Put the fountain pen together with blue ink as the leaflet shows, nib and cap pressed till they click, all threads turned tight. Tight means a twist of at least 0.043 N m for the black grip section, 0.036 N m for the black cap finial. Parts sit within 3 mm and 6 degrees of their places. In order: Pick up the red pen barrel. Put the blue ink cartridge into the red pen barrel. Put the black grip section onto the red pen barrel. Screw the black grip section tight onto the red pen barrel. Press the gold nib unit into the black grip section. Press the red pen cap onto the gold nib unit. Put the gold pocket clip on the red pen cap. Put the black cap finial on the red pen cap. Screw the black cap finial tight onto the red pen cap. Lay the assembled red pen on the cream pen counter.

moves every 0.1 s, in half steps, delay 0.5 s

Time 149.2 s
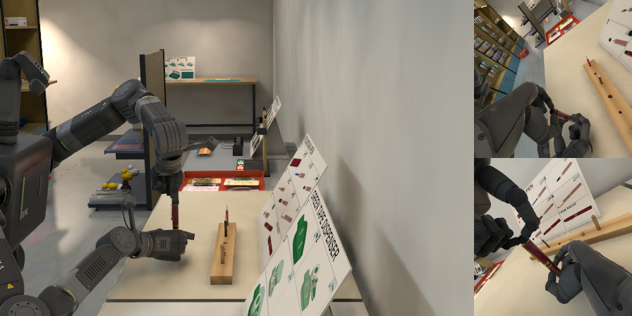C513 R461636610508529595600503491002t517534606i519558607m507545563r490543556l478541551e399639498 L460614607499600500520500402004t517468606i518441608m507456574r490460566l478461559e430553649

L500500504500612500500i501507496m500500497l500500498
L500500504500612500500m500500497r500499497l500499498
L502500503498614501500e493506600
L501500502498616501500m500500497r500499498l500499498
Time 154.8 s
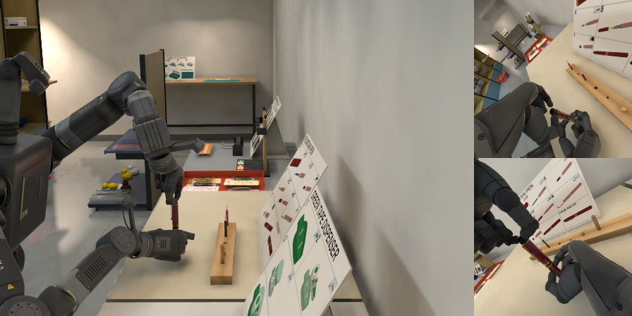C513 R461636610508529595600503491002t517534606i519558607m507545563r490543556l478541551e399640498 L460614607500600500495500400010t518470606i517435608m506457574r490460566l478461560e429550651

L498498501500498500500t500495500i501505500
L497498499500494500500
Li501505500
L498498501500500500500i500503500
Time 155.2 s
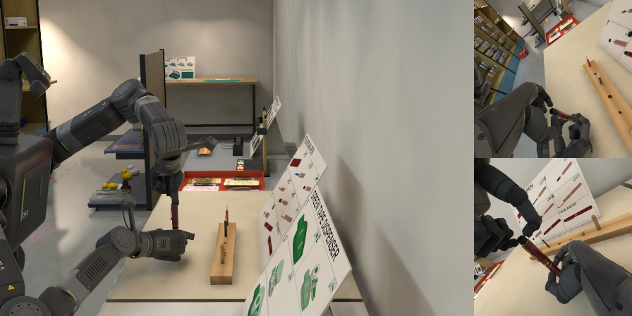C513 R461636610508529595600503491002t517534606i519558607m507545563r490543556l478541551e399640498 L460614607500600500520500402010t518470606i517435608m506457574r490460566l478461560e430553649

L498498504500506500500t500502500i500502499
L498498504500508500500t500499498i500504497m500500498r500500498l501499498
L499500503500512500500t500496497i501506496m501500497r500500497
L499498503500520500500m501500497l501500497e503502505
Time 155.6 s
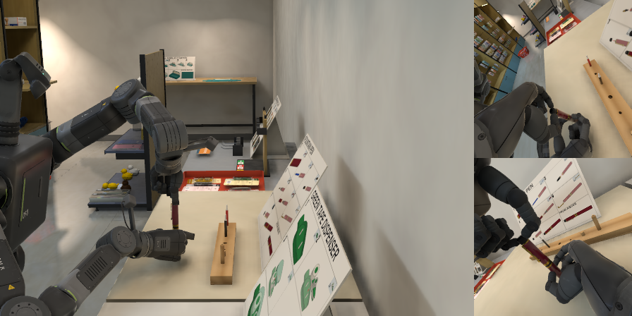C513 R461636610508529595600503491002t517534606i519558607m507545563r490543556l478541551e399640498 L460614607500600500522500403004t518467606i518439608m506457574r490460566l478461560e430553649

L499498503500550500500t500494498i501506498m500500497r500500497l500500497e505502527
L499498506497584499500m500500497r500500497e494478536
L499498506497606499500i501506498m500500497r500500497l500500498
L499498506500612500500i501507497m500500497r500500497l501499498e484468562
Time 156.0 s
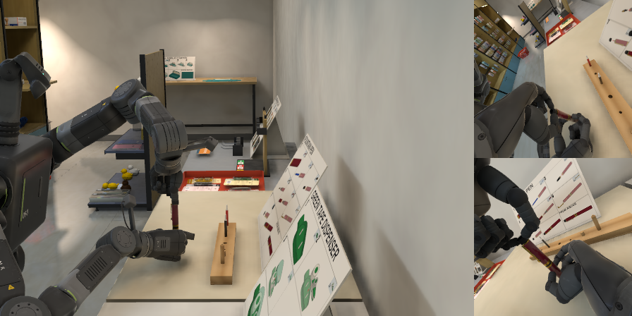C513 R461636610508529595600503491002t517534606i519558607m507545563r490543556l478541551e399640498 L460614607499600500520500402004t518467606i518441608m506457574r490460566l479461559e430553649

L502498503500614500500t501493497m500500497l501499498
L502500503500614500500m500500497r500499497l500499498e491490588
L502500503498612501500
L499500503498612501500m500499497l500499498
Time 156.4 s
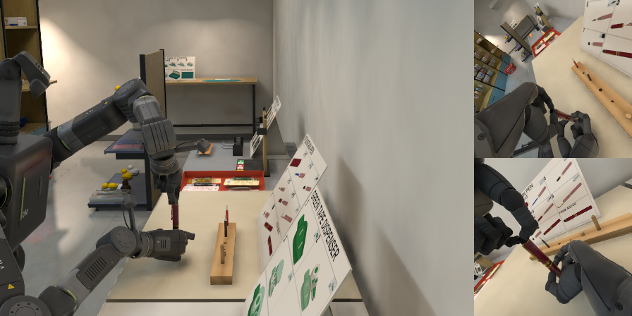C513 R461636610508529595600503491002t517534606i519558607m507545563r490543556l478541551e399639498 L460614607499600500497500400002t518466605i518442607m506456570r490460562l479461556e430552653

L501500502498612501500r500499498e493534607
L501500502498614501500
L501500502497612499500e488550599
L500500500497610499500r499498499
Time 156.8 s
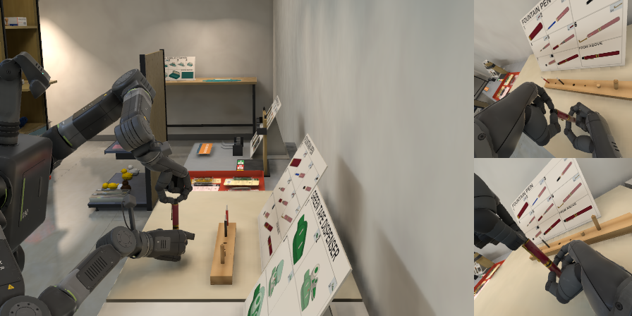C513 R461636610508529595600503491002t517534606i519558607m507545563r490543556l478541551e399640498 L461614608499600500421499438002t518466606i518442608m507456566r490460559l479459553e427547668

L500500500497606499500
L501500497498600501500
L501500497498596501500
L501500497498596501500e529590501
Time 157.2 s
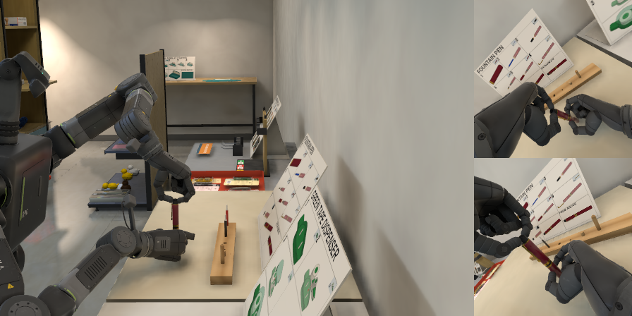C513 R461636610508529595600503491002t517534606i519558607m507545563r490543556l478541551e399640498 L461614608498600500401498512002t518466606i518442608m507455563r490459556l479458551e426553689

L499500498498600501500
L499500498498606501500
L498500497498612501500
L495500496500614500500
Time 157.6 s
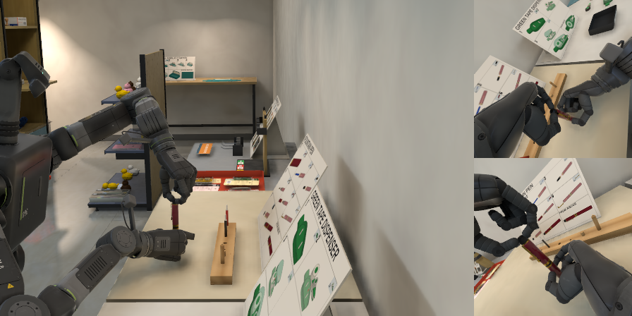C513 R461636610508529595600503491002t517534606i519558607m507545563r490543556l478541551e399639498 L461614608499600500428499569002t518466606i518442608m507455563r490457556l479458551e425565702

L495500496500616500500e538518402
L493500497500616500500
L493500497501616502500e526494386
L493500500501616502500e517470386
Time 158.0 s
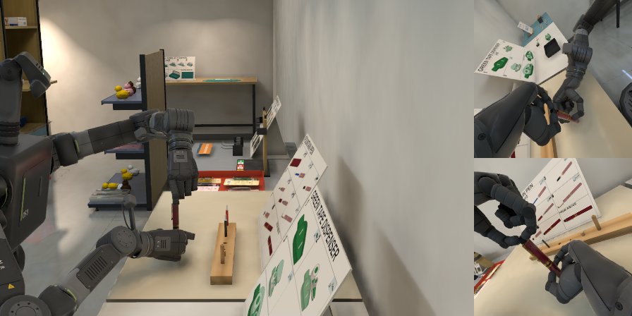C513 R461636610508529595600503491002t517534606i519558607m507545563r490543556l478541551e399640498 L462614607499600500496500600002t518466606i518442608m507455563r490457556l479458551e431580699

L496498500502610499500t500496499i501505498e504446399
L496498500502578499500t500499499i500502499e497452429
L497498502502538499500t500501500i500499500
L498498504t500502500
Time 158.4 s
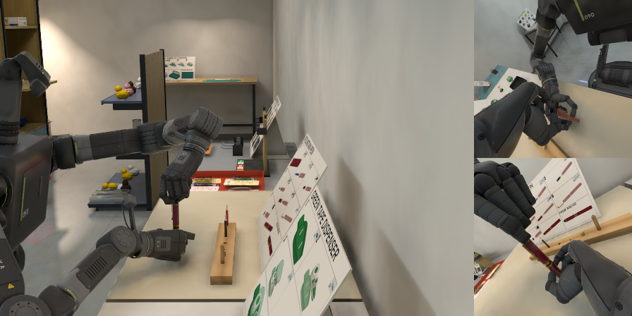C513 R461636610508529595600503491002t517534606i519558607m507545563r490543556l478541551e399639498 L461614607500600500567501574002t518466606i518442608m507455563r490457556l479458551e438585683

L499498506503496501500t500503501i500498500
L501498502503456501500t500503500i500498500
L501498502502414499500t500504500i500496500e495494576
L502498503502388499500t500502500m500501503r500502502l500501502
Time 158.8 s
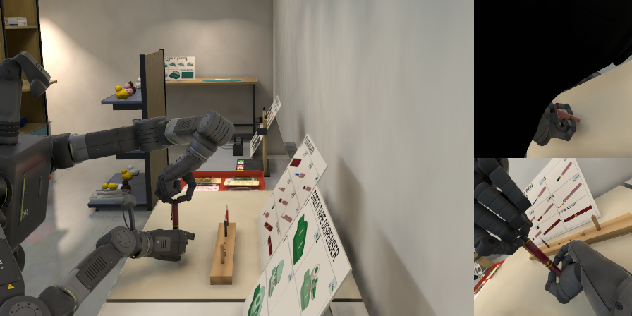C513 R461636610508529595600503491002t517534606i519558607m507545563r490543556l478541551e399640498 L461614606499600499598501517002t518466606i518442608m507455563r490457556l479458551e440578664

L500496504502382499500i499497500m500501506r500502504l500501503
L500496504500382500500m500502507r500503505e467486611
L500496504500380500500m500500506r500501506l501501505e457468606
L500498504499380498500t499500500m500500505
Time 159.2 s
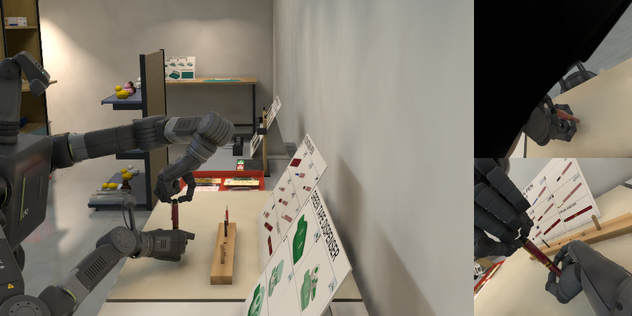C513 R461636610508529595600503491002t517534606i519558607m507545563r490543556l478541551e399639498 L461614606499600500598501519007t518469606i518439608m507455563r490457556l479458551e440578665

Re500500500 L499498503499384498500r500499503l500500503e448440572
L498496504497392499500m500500502r500500502l500500502e444416546
L498496504497400499500r500500502
L498496504499408498500m500499501
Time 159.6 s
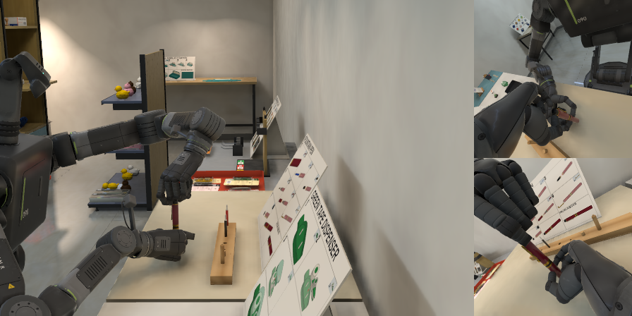C513 R461636610508529595600503491002t517534606i519558607m507545563r490543556l478541551e399640498 L461614606499600502558499582010t518471606i517436608m507457568r490459559l478459554e436576686

L497498502502412499500e455400469
L498496501500412500500l500501501
L497496502500412500500
L497498502502410499500e482444436
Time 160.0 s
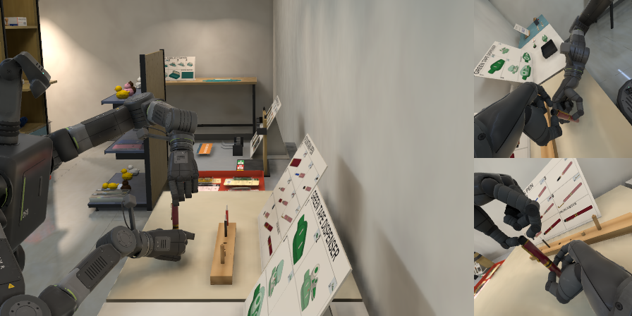C513 R461636610508529595600503491002t517534606i519558607m507545563r490543556l478541551e399639498 L462614607498600501482499598010t517471606i517435608m507457573r490459564l478460558e426564700

L497498502502404499500l501500500e496462428
L498500501502394499500
L497496499502386499500e517486405
L494498499502384499500e543524417
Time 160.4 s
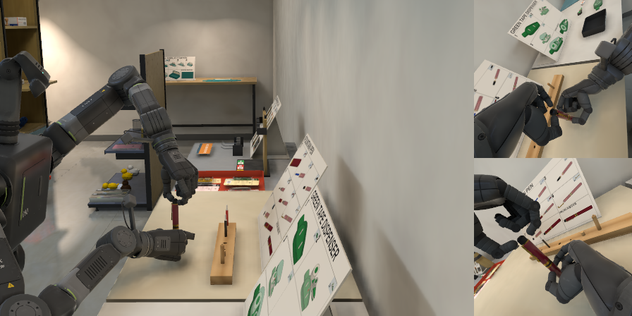C513 R461636610508529595600503491002t517534606i519558607m507545563r490543556l478541551e399639498 L461614608498600500428499570010t517471606i517435608m507456574r490460566l478461559e417545696

L493500500500382500500
L494500501501382502500
L494498499501382502500
L492498495501384502500e530542423
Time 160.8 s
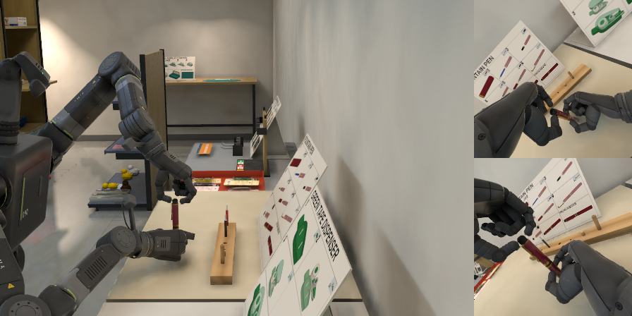C513 R461636610508529595600503491002t517534606i519558607m507545563r490543556l478541551e399639498 L461614608499600500401499511010t517471606i517435608m507456574r490460566l479461559e415535681

L492500495501382502500e552576447
L494500499501382502500e558592464
L497500502501396502500e534562467
L497500502501436502500
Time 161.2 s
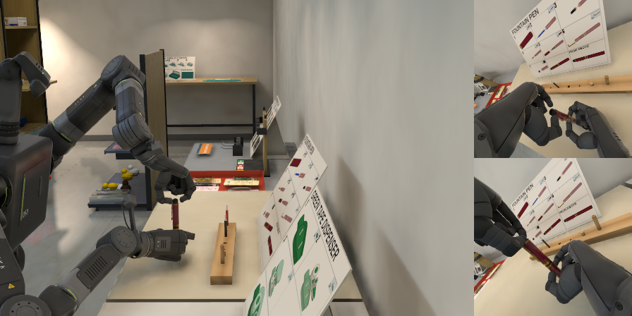C513 R461636610508529595600503491002t517534606i519558607m507545563r490543556l478541551e399639498 L461614608500600499423499436010t517471606i517435608m507456574r490460566l479461559e421538663

hold
hold
hold
hold
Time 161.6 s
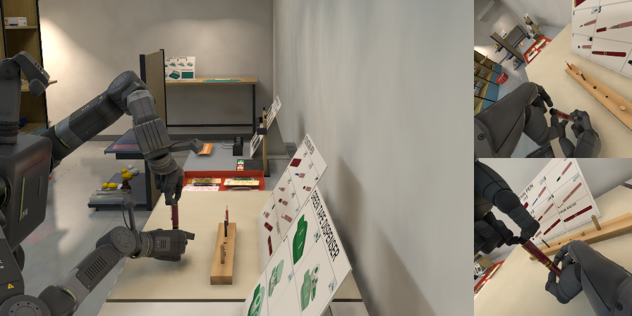C513 R461636610508529595600503491002t517534606i519558607m507545563r490543556l478541551e399639498 L460614607501600500493500400010t517471606i517435608m507456574r490460566l479461559e429550652

L498498501
Lt500496500i500504500
L498498501498496501500t500495500i501505500
L499498503498494501500i501505500
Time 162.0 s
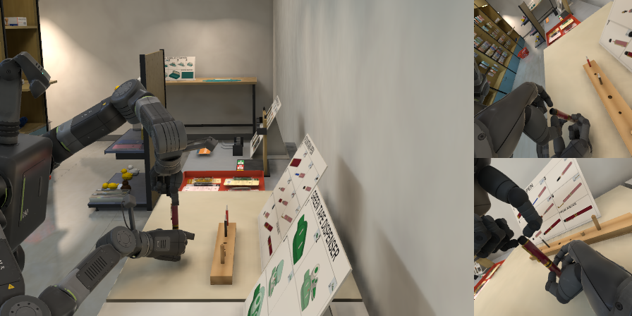C513 R461636610508529595600503491002t517534606i519558607m507545563r490543556l478541551e399639498 L460614607500600501521501402010t517471606i517435608m507456574r490460566l479461559e430553649

Li501505500
L498498504500502500500i500501499
L498500504500508500500t500501499i500502498
L499500503499510498500t501498498i501504497m500500497r500500498l500500498
L499498503499514498500t501495497i501507497r500500497
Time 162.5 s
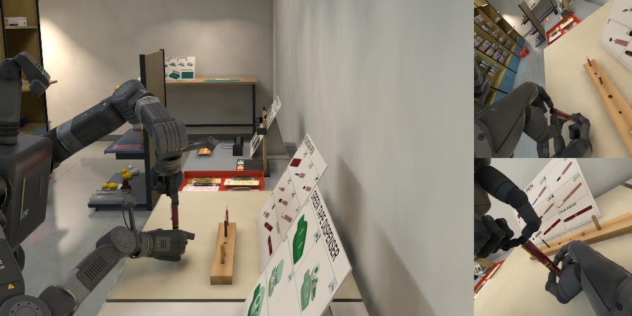C513 R461636610508529595600503491002t517534606i519558607m507545563r490543556l478541551e399639498 L460614607500600500521500402006t517468606i518438608m507456574r490460566l479461559e430553649

L499498503500530500500m500500497l501500497e504504514
L499498503500566500500t500493497i501507497m500500497r500500497e497488525
L500498504498598501500i501508497m500500497r500500497l501499497e478456537
L499498506497616499500m500500497
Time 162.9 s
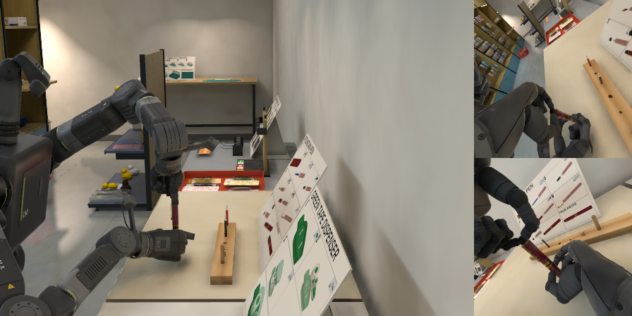C513 R461636610508529595600503491002t517534606i519558607m507545563r490543556l478541551e399639498 L460614607499600500520500402004t517467606i518441607m507456574r490460566l479461559e430553649

L499498506499620498500m500500497r500500497l500500498e480464575
L500500504499620498500m500500497l500500498
L502500503500620500500e491498600
L501500502498620501500m500500497r500499498l500499498
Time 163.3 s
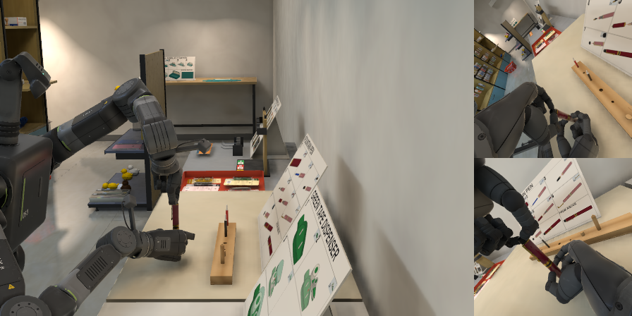C513 R461636610508529595600503491002t517534606i519558607m507545563r490543556l478541551e399640498 L460614607499600499489499401002t518466605i518442607m507456570r490460562l479461556e430553652

L501500502497620499500e493532615
L501502502497620499500
L501502502497618499500m500499499r500499499l500499499e490554607
L501502502497608499500
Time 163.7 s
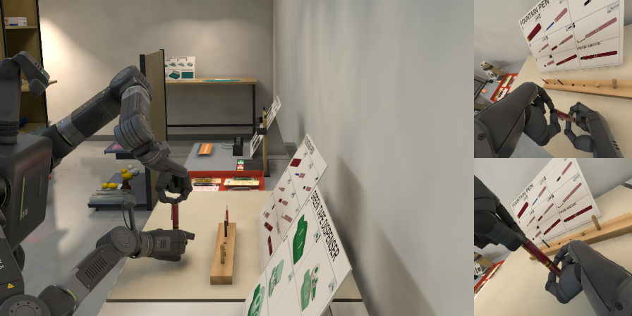C513 R461636610508529595600503491002t517534606i519558607m507545563r490543556l478541551e399639498 L461614608499600499426499433002t518466606i518442608m507456566r490460559l479460554e426545666

L502502499497600499500
L502502499498596501500r499499499
L502500499498592501500
L501500497498594501500e530598510
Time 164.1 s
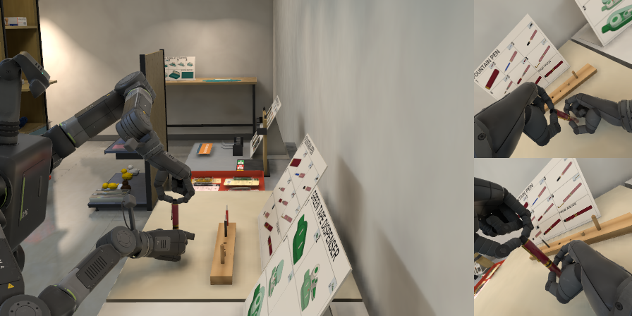C513 R461636610508529595600503491002t517534606i519558607m507545563r490543556l478541551e399639498 L461614608499600499402499520002t518466606i518442608m507456564r490459557l479459552e425551688

L500500496498600501500e544626485
L499502498498606501500e550626455
L497502499498614501500
L496502498498614501500t499495498i501506497
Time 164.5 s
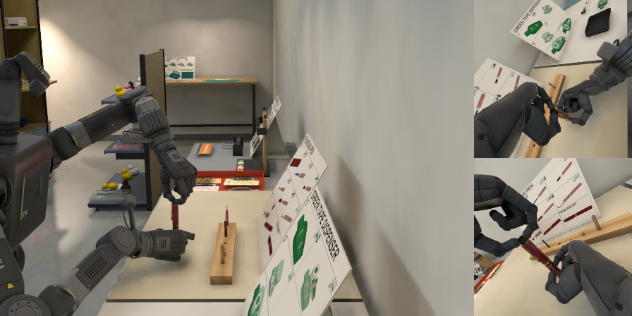C513 R461636610508529595600503491002t517534606i519558607m507545563r490543556l478541551e399639498 L461614607499600500437500578003t518466606i518442608m507455563r490458556l478459551e424562702

L495502496499584503500t499498499i500503499
L495502496501544502500t499500500i500499500
L496502500503514501500t499501500
L497500502501500502500t499503501i500498500
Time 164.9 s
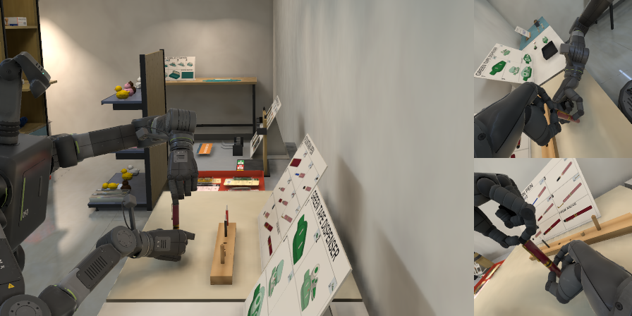C513 R461636610508530595600503491002t517534606i519558607m507545563r490543556l478541551e399639498 L462614607500600499501501600003t518466606i518442608m507455563r490458556l478459551e432583700

L499500503501470502500t500504501i500498499
L499500503501436502500t499505500i499496499e481488549
L498498504503416501500
L498496504500410500500t499500500i500497500m500501505r500500503l500500503
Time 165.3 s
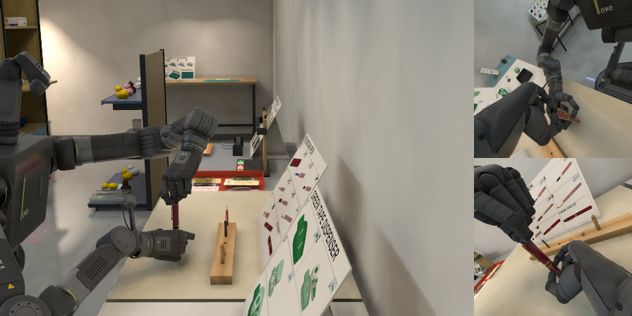C513 R461636610508529595600503491002t517534606i519558607m507545563r490543556l478541551e399639498 L461614607499600499547501588004t519466606i518441609m507455563r490458556l478459551e437590688

L499498503500408500500m500501506r500501504l500501503
L499498503500412500500m500500506r500500505l501502506e477460535
L498496501500442500500m499500506r500500504l500501503
L498496501498474501500r500500503l500500503
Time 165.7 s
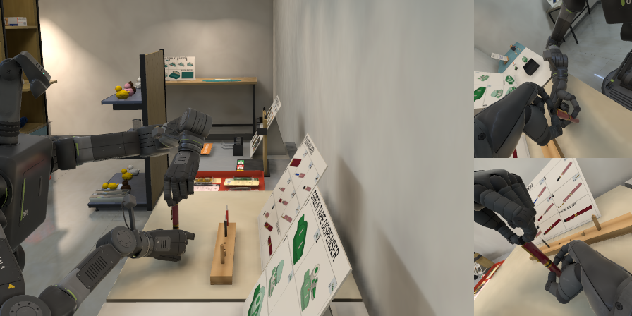C513 R461636610508529595600503491002t517534606i519558607m507545563r490543556l478541551e399639498 L462615607499600500522500598010t518471606i518438608m507455563r490458556l478459551e435589692

L498498501498494501500m500501504r500500502l500500502
Lm500500502r500500502
hold
L498498501500498500500t500495500i500505500r500501502l501501502
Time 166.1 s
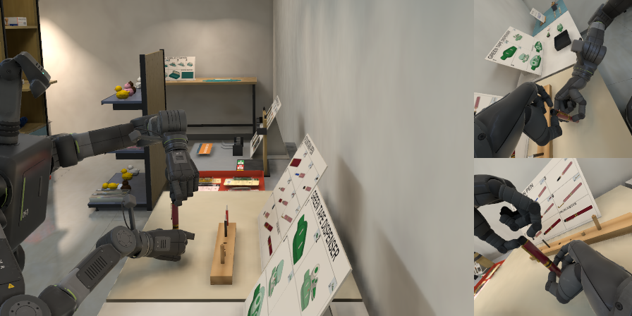C513 R461636610508529595600503491002t517534606i519558607m507545563r490543556l478541551e399639498 L462615607499600500463500593010t517471606i518435608m507456569r490458561l478460556e430583702

L498498501500494500500
L498496501i500505500
L498496501500500500500t500503500i501505500r500501501
L498496501500504500500i500503500
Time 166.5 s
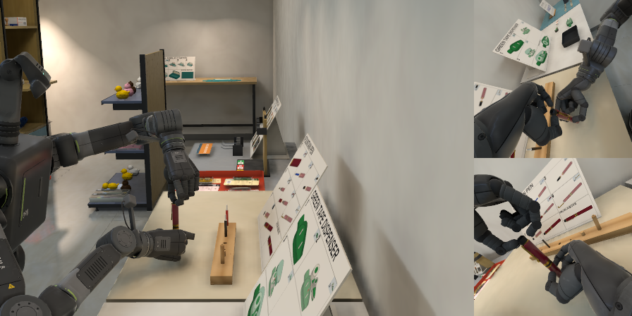C513 R461636610508529595600503491002t517534606i519558607m507545563r490543556l478541551e399640498 L462614607499600499458500591010t517470606i518435608m506456574r490458564l478460558e429581703

L498498501500508500500t500499498i500502498l500500499
L498498501500510500500t501494497i501504497m500500497r500500497l500500498
L500498500500514500500t501492497i501506496l501500497
L499498498500532500500m500500497r500500497
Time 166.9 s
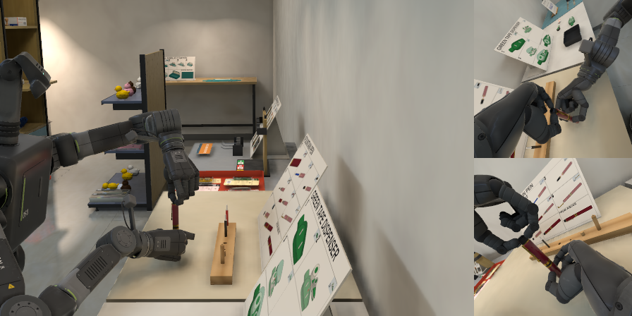C513 R461636610508529595600503491002t517534606i519558607m507545563r490543556l478541551e399640498 L462614608499600499456500590004t517467607i518439608m506456574r490459566l479461560e429581703

L498500497500560500500t500493498i501507497m500500497r500500497l501499497
L498500497499582498500m500500497r500500497
L499500498497592499500i502508496m500500497r500500497l501500498e526528451
L497502499497578499500m500500497r500499497l500500498
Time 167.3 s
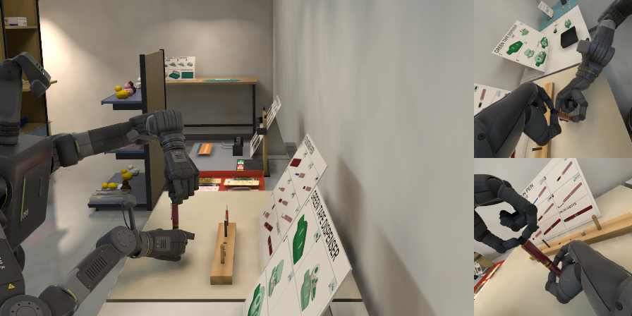C513 R461636610508529595600503491002t517534606i519558607m507545563r490543556l478541551e399640498 L462614608498600499460500592004t518468606i518442607m506456573r490460566l478461559e429581703

L497500499500544500500
L497502499500516500500i501508496m500500497r500499497l500500498
L498500501
Lm500500497r500499498l500499498
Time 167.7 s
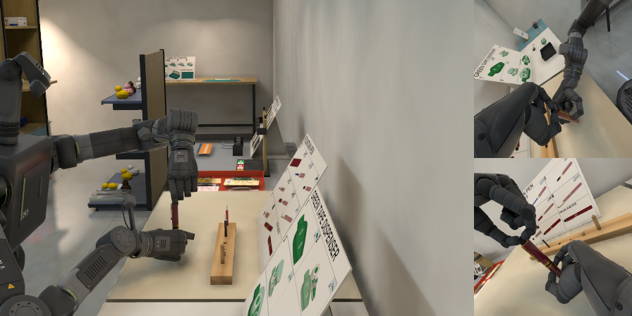C513 R461636610508529595600503491002t517534606i519558607m507545563r490543556l478541551e399640498 L462614607499600499502501600002t519466606i518442608m506456569r490460561l479460555e432586699

Lt499495498i501506497l500499499
L498500501502502499500t499498499i500503499m500499500r500500501l500500501
L498500501502504499500t500501500i500499500m500500502
L498500501500502500500t500501500
